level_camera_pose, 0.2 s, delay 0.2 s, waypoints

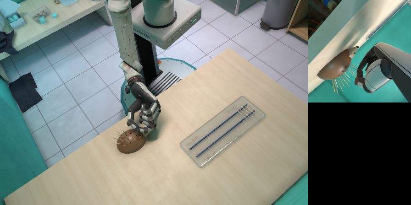R -164 866 439, -34 0 -94, 90 28 -32, 0, tips 24 59 154, 27 74 156, 9 62 100, -14 58 90, -31 56 81. Base. Camera 954, -9 83 55, 99 11 0
R459716360466500406590528468000t500500500i500500500m500500500r500500500l500500500 B500500500

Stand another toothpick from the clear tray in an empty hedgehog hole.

R458718360467500406591528468001t501503498i501497499m500501500l500501499
